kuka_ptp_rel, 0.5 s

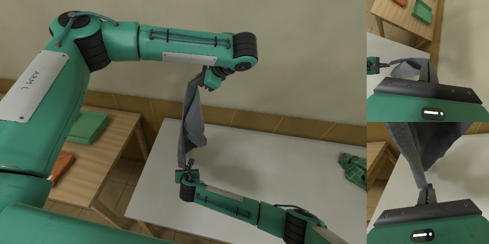R joints 34 11 -86 86 -17 -64 82, 541 85 934, 76 19 -62, 24 -97 -1, 3. L joints 105 11 -100 89 72 -115 169, 639 79 1385, 35 60 -71, 90 -1 44, 3. Torso joints 912. Base. Head 12 46. Camera 136 16 1704, 68 14 -72, 20 -98 0

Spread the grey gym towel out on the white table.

R: PTP_REL {A1 0.37, A2 1.36, A3 0.05, A4 5.39, A5 4.95, A6 -5.01, A7 -2.12}
R: GRIP(3.5)
L: PTP_REL {A1 1.01, A2 -0.04, A3 -0.75, A4 -2.51, A5 0.92, A6 4.24, A7 -2.12}
L: GRIP(3.7)
